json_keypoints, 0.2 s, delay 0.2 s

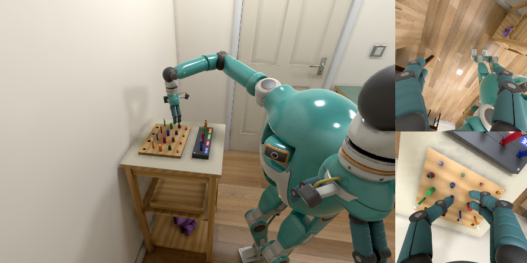R 439 -438 981, -3 4 -100, -9 99 4, 31, tips 0 -24 146, 12 23 147, -12 23 147. L 317 371 1203, 0 0 -100, 0 -100 0, 126, tips 0 75 145, 12 -74 147, -12 -74 147. Base. Camera 562 499 1525, -21 -81 -55, -97 26 -1
{"right": {"points": [441.9, -443.3, 1101.0, 441.1, -463.3, 980.0, 436.5, -413.1, 982.2], "thumb": [0.0, -24.3, 145.7], "index": [11.5, 23.3, 146.7], "middle": [-11.5, 23.5, 147.1]}, "left": {"points": [317.4, 370.6, 1322.8, 317.5, 297.5, 1202.9, 317.4, 443.6, 1202.8], "thumb": [0.0, 75.1, 145.4], "index": [11.5, -74.0, 146.6], "middle": [-11.5, -74.0, 146.6]}, "base": [0.0, 0.0, 0.000]}

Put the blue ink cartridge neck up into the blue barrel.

{"right": {"points": [536.6, -441.7, 1091.9, 535.7, -461.0, 970.8, 530.6, -410.7, 973.4], "thumb": [0.0, -24.4, 145.7], "index": [11.5, 23.1, 146.7], "middle": [-11.5, 23.6, 147.0]}, "left": {"points": [317.5, 370.9, 1322.8, 317.6, 297.7, 1202.9, 317.5, 443.8, 1202.7]}, "base": [-0.1, -0.1, 0.000]}
